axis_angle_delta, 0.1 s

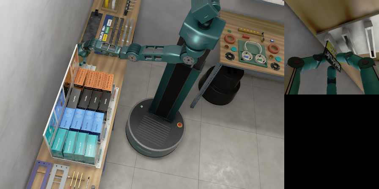R 215 -675 46, 43 -26 -86, 62 78 7, 21, tips 0 -19 152, 17 10 152, -16 9 152. Base. Camera 1152 6 1594, -52 -10 -85, -42 90 15

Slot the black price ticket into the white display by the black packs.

position: 0.0 0.0 0.0; gripper: 1.4; thumb: 0.0 0.5 0.0; index: -0.4 -0.2 0.0; middle: 0.3 -0.2 0.0
base: 0.0 0.0 0.0
